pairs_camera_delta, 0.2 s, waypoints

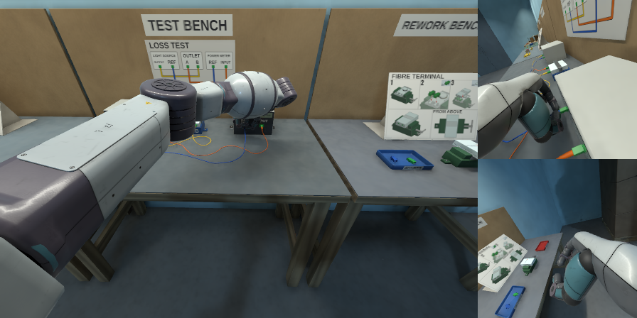R 635 5 274, 6 8 100, 100 4 -6, 9, tips 24 37 133, 26 79 135, 9 54 92. L 25 -141 894, -11 61 78, 99 12 5, 0, tips 24 -47 134, 27 -67 136, 9 -56 79. Base. Camera 447, 0 -82 -58

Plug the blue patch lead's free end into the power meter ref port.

R: position x=+1 y=+0 z=+2 rotation rx=-0.1 ry=+0.0 rz=+0.0 grip=+1 thumb thumb_x=+0 thumb_y=+0 thumb_z=+0 index index_x=+0 index_y=+0 index_z=+0 middle middle_x=+0 middle_y=+0 middle_z=+0 | L: position x=+0 y=+2 z=-3 rotation rx=-0.4 ry=+0.3 rz=-0.6 grip=+1 thumb thumb_x=+0 thumb_y=+1 thumb_z=+0 index index_x=+0 index_y=-1 index_z=+0 middle middle_x=+0 middle_y=+0 middle_z=+0 | base forward=+0 left=+0 turn_left=+0.0
